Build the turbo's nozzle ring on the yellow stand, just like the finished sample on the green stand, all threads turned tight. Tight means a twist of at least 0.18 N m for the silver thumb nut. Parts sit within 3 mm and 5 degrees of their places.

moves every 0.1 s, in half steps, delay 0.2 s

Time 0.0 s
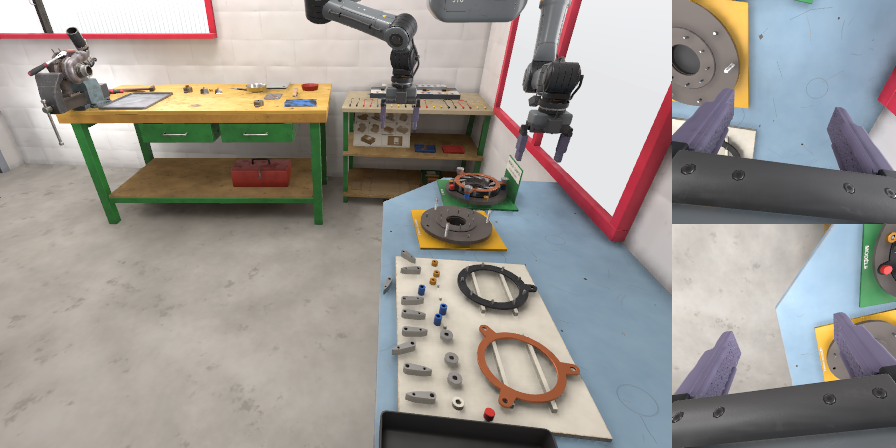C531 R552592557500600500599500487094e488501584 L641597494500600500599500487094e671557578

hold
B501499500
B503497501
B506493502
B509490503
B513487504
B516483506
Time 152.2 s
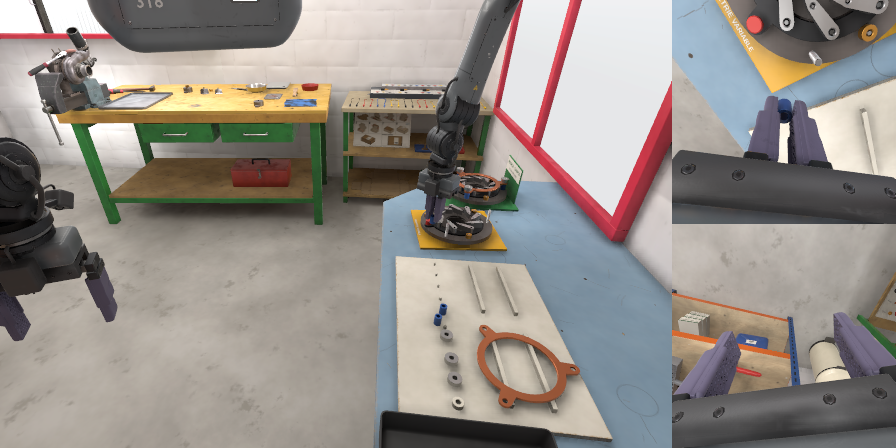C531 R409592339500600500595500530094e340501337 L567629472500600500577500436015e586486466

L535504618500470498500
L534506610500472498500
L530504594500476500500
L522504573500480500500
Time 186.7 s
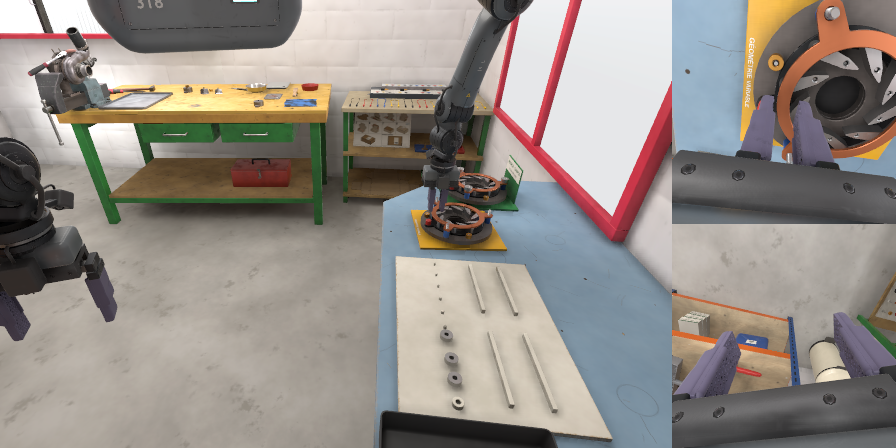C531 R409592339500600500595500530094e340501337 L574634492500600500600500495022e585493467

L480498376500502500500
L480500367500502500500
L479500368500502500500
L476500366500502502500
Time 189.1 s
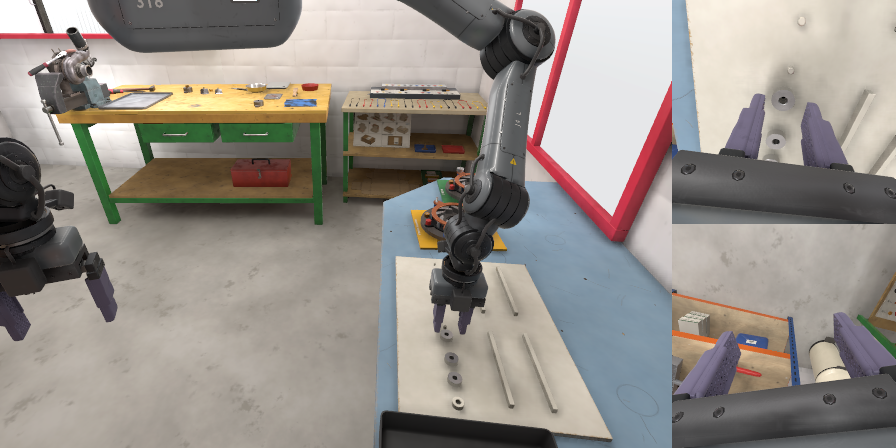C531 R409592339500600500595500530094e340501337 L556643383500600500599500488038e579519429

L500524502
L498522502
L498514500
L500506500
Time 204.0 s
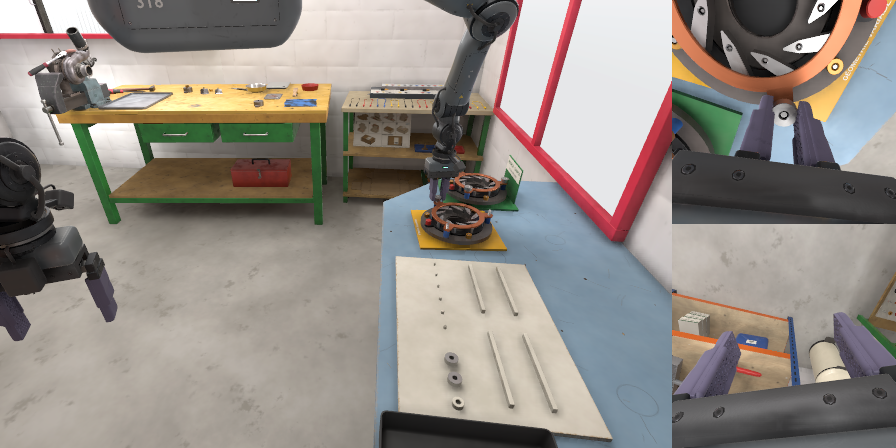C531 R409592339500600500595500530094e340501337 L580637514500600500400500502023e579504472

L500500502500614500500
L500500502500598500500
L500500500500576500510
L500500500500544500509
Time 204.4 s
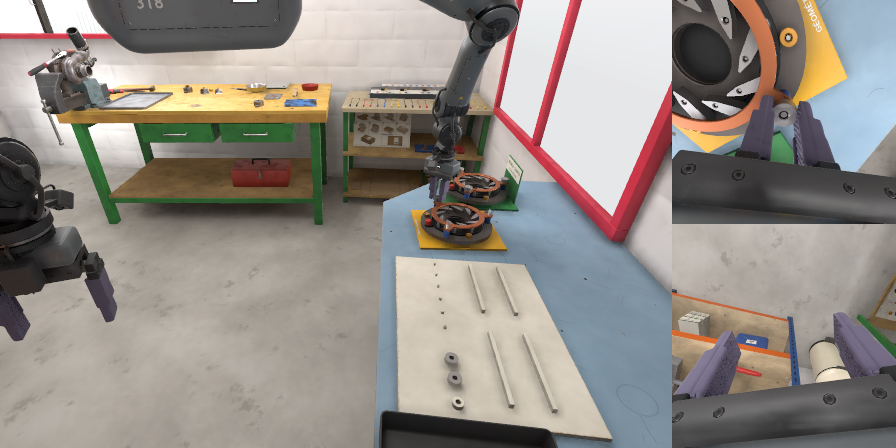C531 R409592339500600500595500530094e340501337 L580637514500600500437500578023e580506470

hold
hold
hold
hold
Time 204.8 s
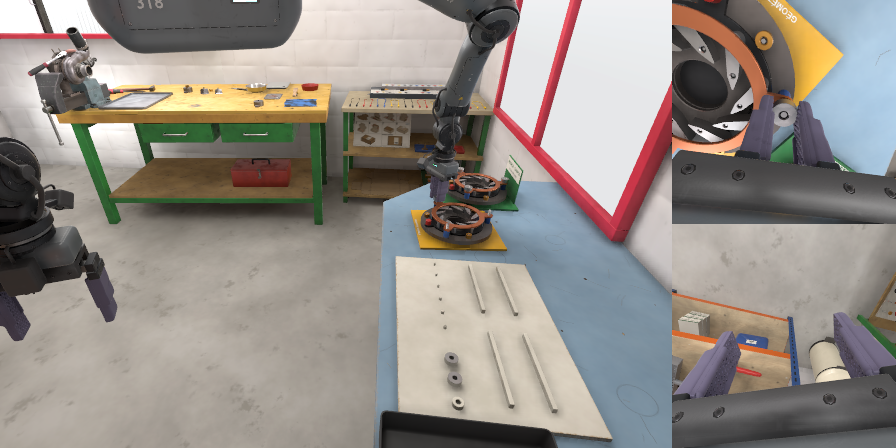C531 R409592339500600500595500530094e340501337 L580637514500600500460500592024e580507469

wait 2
L500500500500472500500
L500500500500440500500
L500500502500416500500
L500500500500400500500
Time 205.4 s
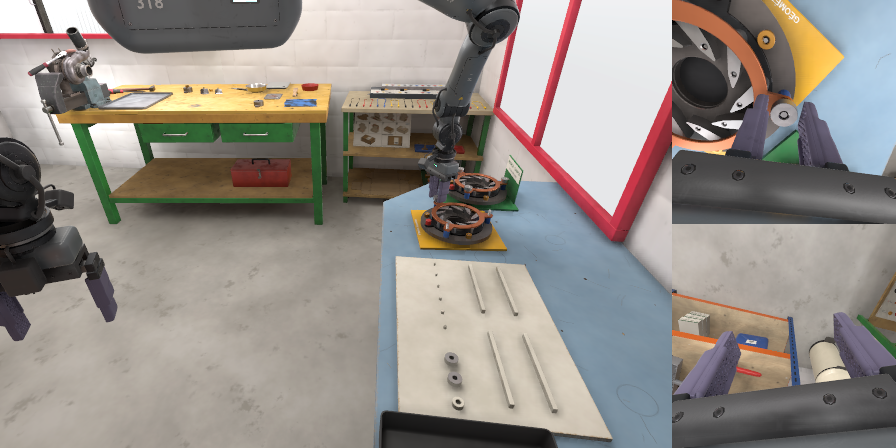C531 R409592339500600500595500530094e340501337 L580637514500600500452500588032e580507470

L502500500500394500500
L502500500500392500500
L500500500500392500500
L498500500500392500500
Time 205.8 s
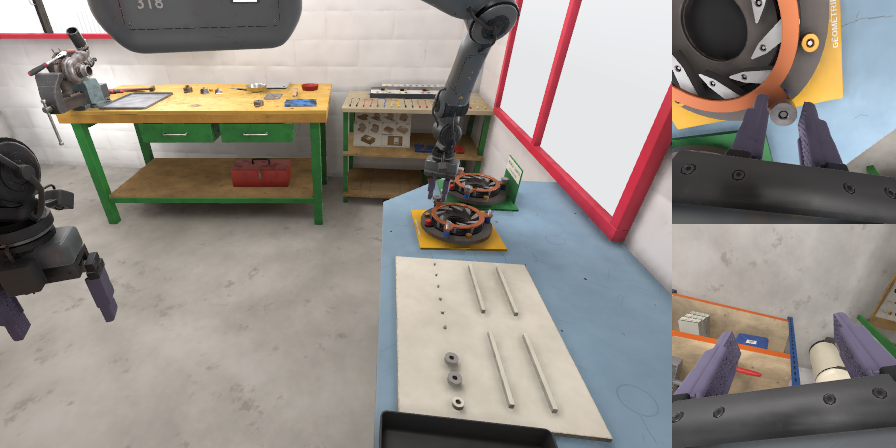C531 R409592339500600500595500530094e340501337 L580637514500600500406500535032e579505471

L500500500500390500500
L500500500500390500500
L500500500500392500500
L500500500500392500500
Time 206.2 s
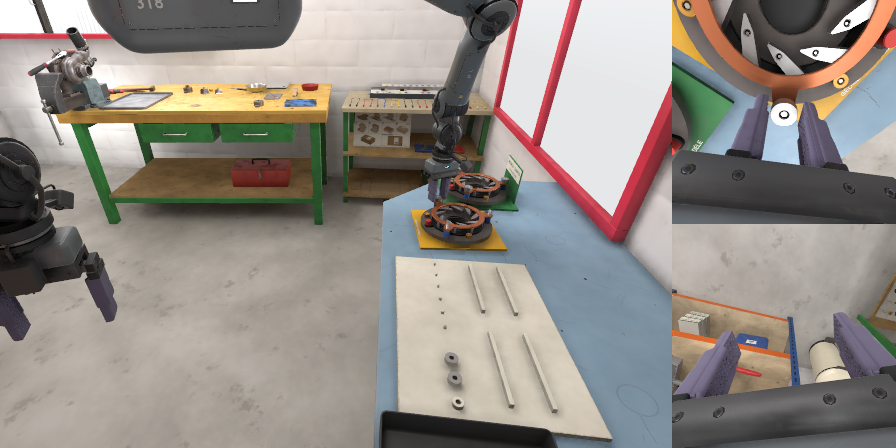C531 R409592339500600500595500530094e340501337 L580637514500600500411500454032e579504473

L500500500500392500500e500500500
L500500500500392500500
L500502498500392500500
L498500502500392502500
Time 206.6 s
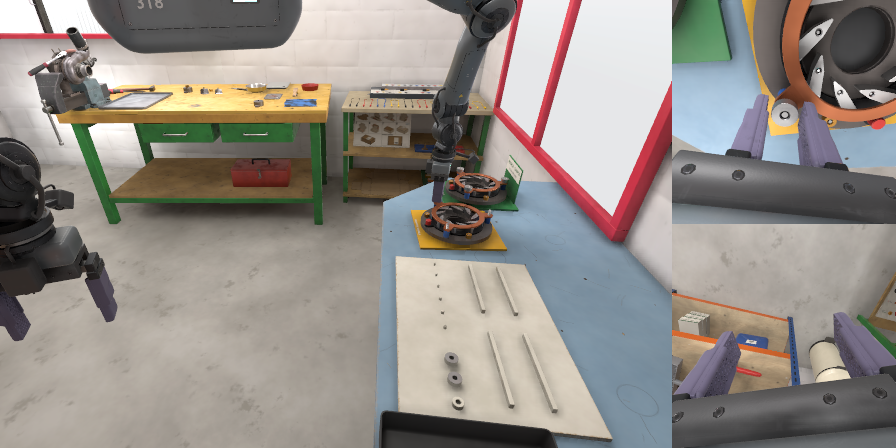C531 R409592339500600500595500530094e340501337 L580637514500600500474500403032e579503474

L500500500500392500500
L500500500500392500500
L500500500500392500500
L500500500500392500500
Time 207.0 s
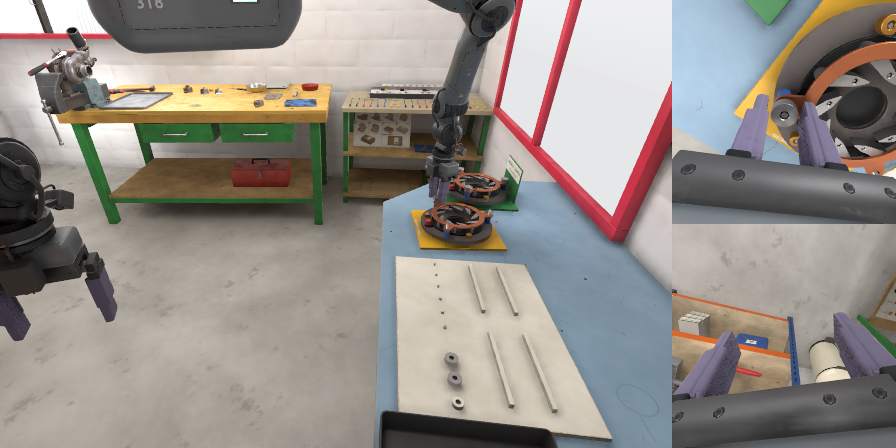C531 R409592339500600500595500530094e340501337 L580637514500600500554500416032e579502475

L500500500500392500500
L500500500500392500500
L500500500500390500500
L500500500500390500500
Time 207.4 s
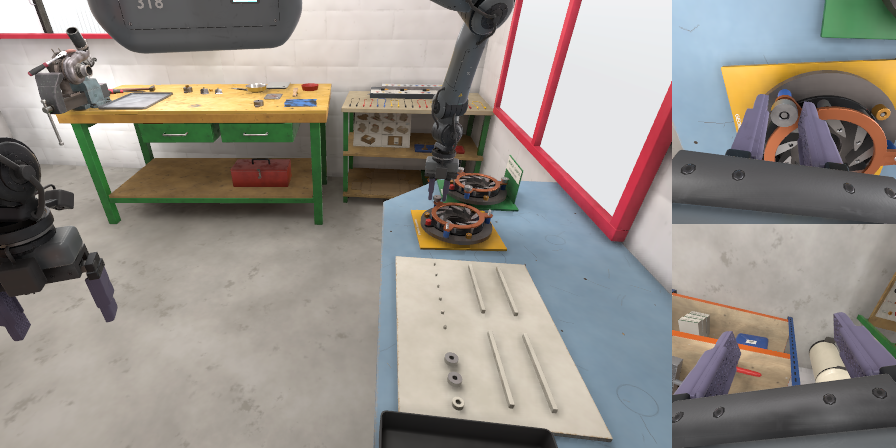C531 R409592339500600500595500530094e340501337 L580637514500600500598500482032e578502477

L500500500500392500500
L500500500500396500500
L500500500500410500500e500500498
L500500500500428500468
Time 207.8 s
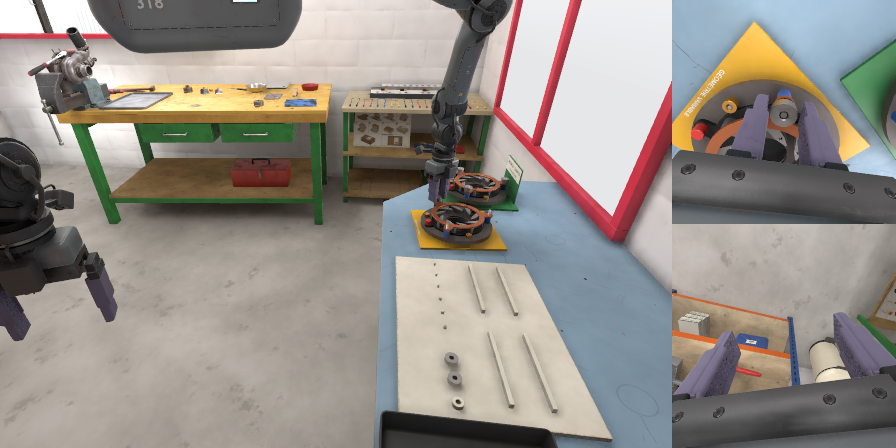C531 R409592339500600500595500530094e340501337 L580637514500600500579500561032e578501478

L502500498498460500500
hold
L500500500500498500500
hold
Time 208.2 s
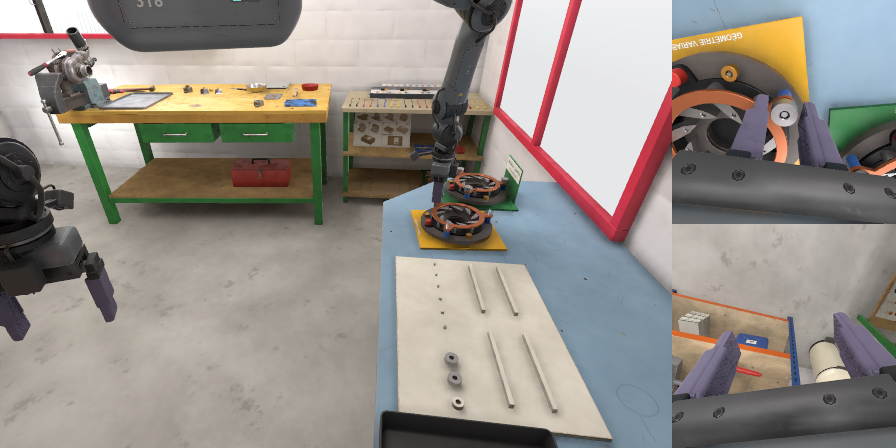C531 R409592339500600500595500530094e340501337 L580637514500600500537500593032e577501478

L500500500
hold
hold
L500500500500530500500
L500500500500562500500
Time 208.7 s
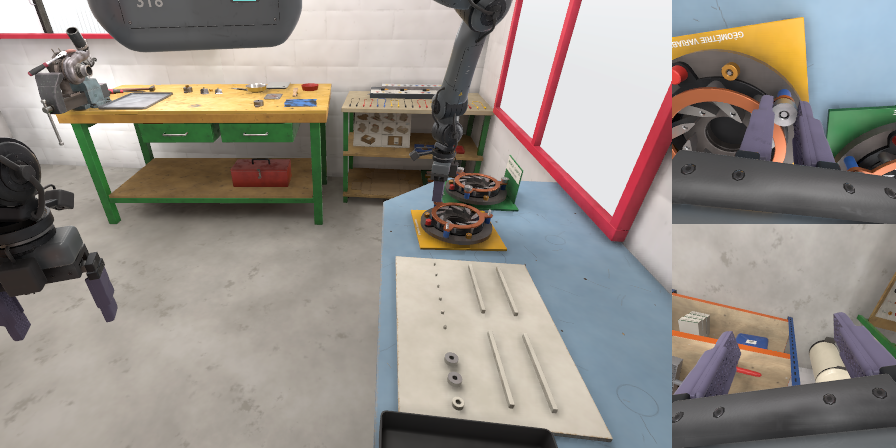C531 R409592339500600500595500530094e340501337 L580637514500600500536500593023e577500478

L500500500500584500500
L500500500500600500500
L500500500502606500500
L500500500500608500500
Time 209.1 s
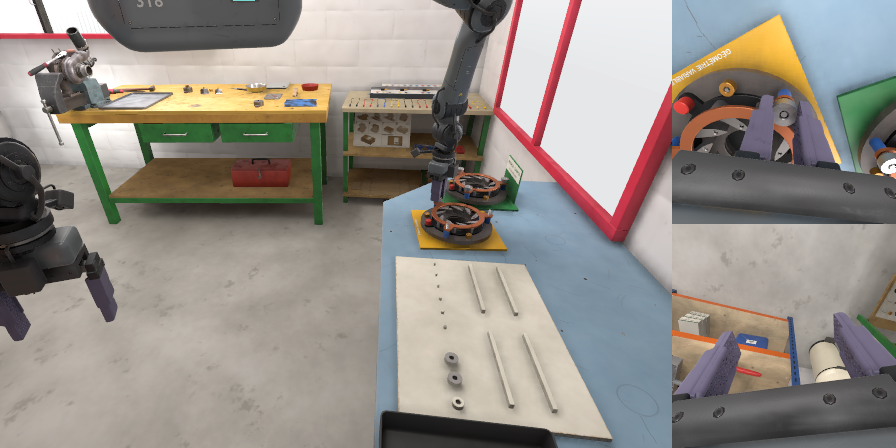C531 R409592339500600500595500530094e340501337 L580637514500600500570500571023e578501478

L500500500500610500500
L500500502500610500500
L500500502500608500500
L500500502500608498500
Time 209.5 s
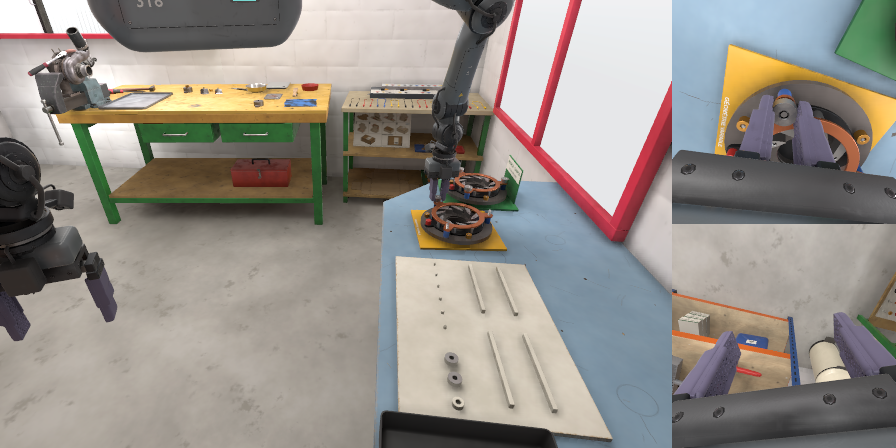C531 R409592339500600500595500530094e340501337 L580637514500600500600500497023e578501477

L500500500500608500500
L500500500500608500500
L500500500500610498500e503508491
L500500500500610500500
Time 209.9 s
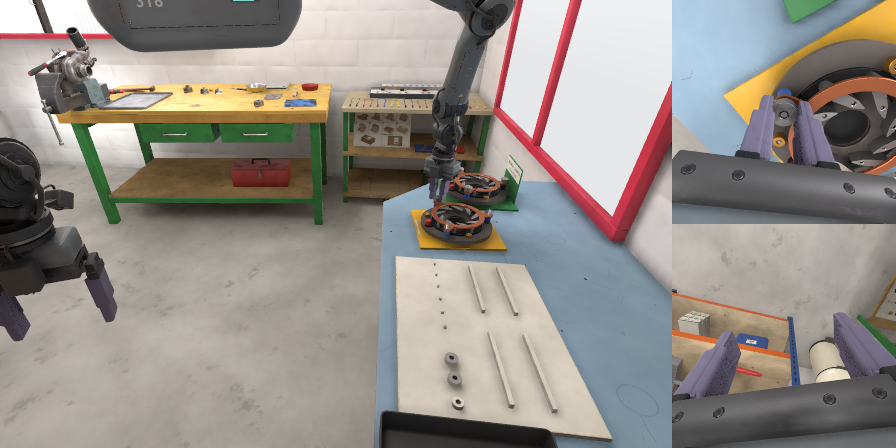C531 R409592339500600500595500530094e340501337 L580637514500600500565500424023e578502476

L500500500500608500500
L500500500500608500500
L500500500500610500500
L500500500500610500500
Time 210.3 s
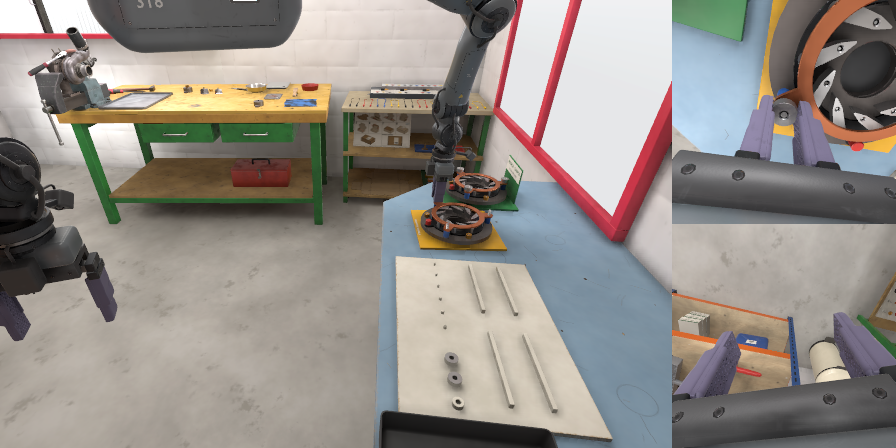C531 R409592339500600500595500530094e340501337 L580637514500600500488500401023e579503474

L500500500500608500500
L500500500500608500500
L500500500500608500500
L500500500500610500500e502510488
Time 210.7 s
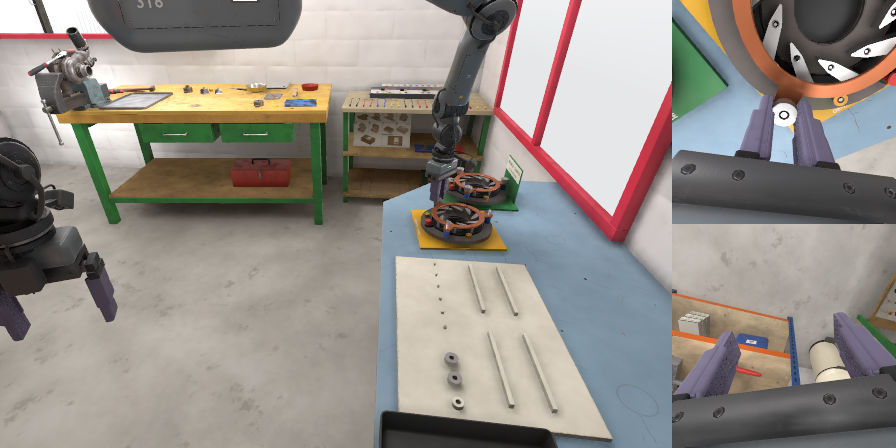C531 R409592339500600500595500530094e340501337 L580637514500600500418500443023e579504473

L500500500500610500500
L500500500500608500500
L500500500500608500500
L500500500500606500500
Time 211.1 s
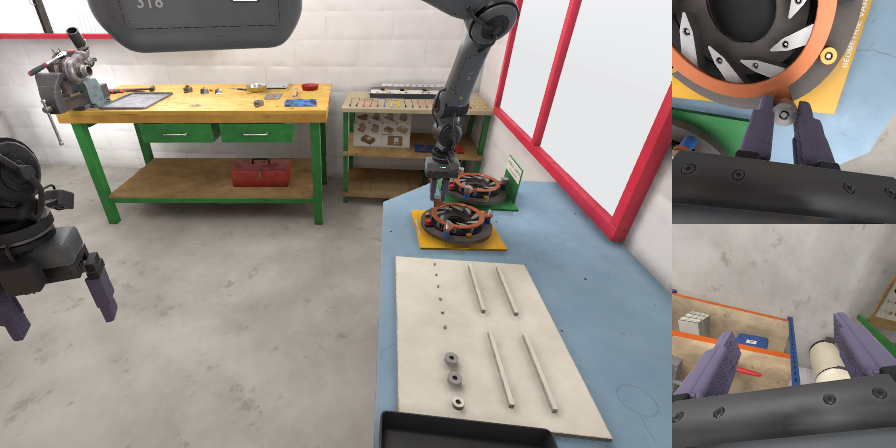C531 R409592339500600500595500530094e340501337 L580637514500600500402500522023e579506471

L500500500500592500500
L500500500500572500510
L500500500500540500509
hold
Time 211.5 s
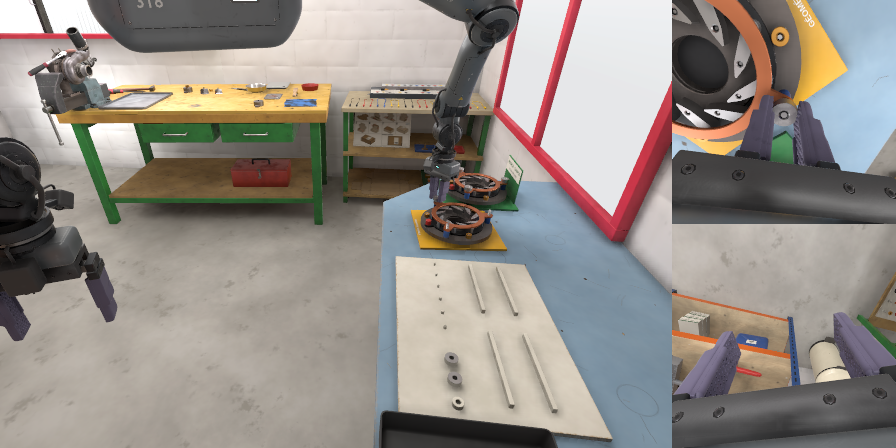C531 R409592339500600500595500530094e340501337 L580637514500600500446500584023e579507470

L500500500500502500500
hold
hold
hold
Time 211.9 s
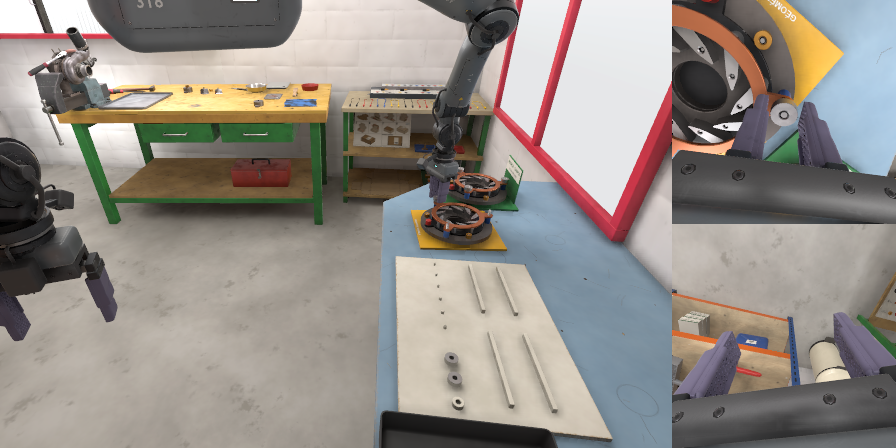C531 R409592339500600500595500530094e340501337 L580637514500600500462500592032e579507469

hold
L500500500500470500500
L500500500500440500500
L500500500500416500500
L500500500500400500500
L500500500500394500500
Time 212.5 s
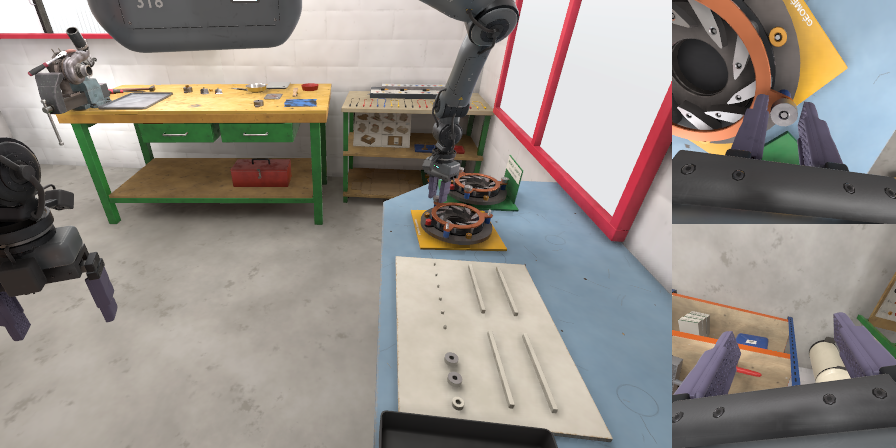C531 R409592339500600500595500530094e340501337 L580637514500600500435500576032e579507470

L500500500500392500500
L500500500500390500500
L500498502500392500500
L500498500500392500500e500498502
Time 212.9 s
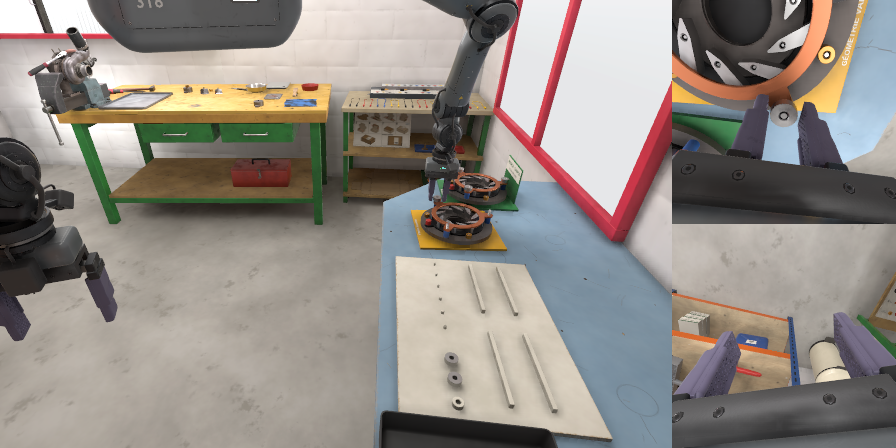C531 R409592339500600500595500530094e340501337 L580637514500600500400500506032e579505472

L500500500500392500500
L500502498500392500500
L500500502500390500500
L500500500500392500500
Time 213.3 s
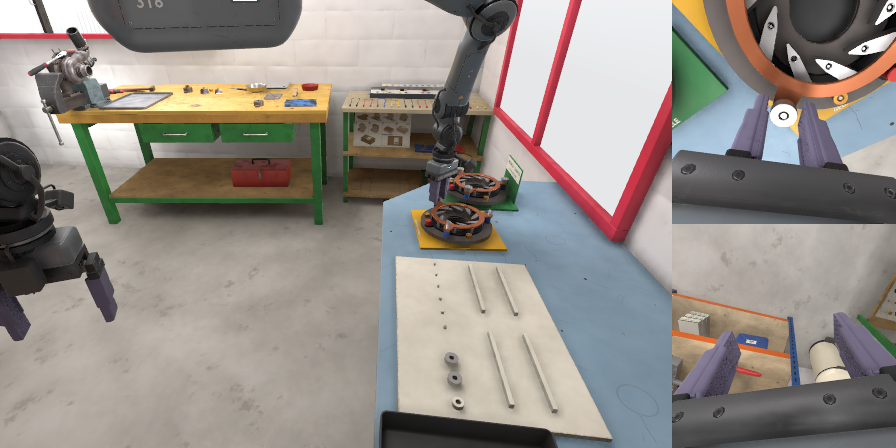C531 R409592339500600500595500530094e340501337 L580637514500600500429500430032e579504473

L500500500500392500500
L500500500500392500500
L500500500500392500500
L500500500500392500500
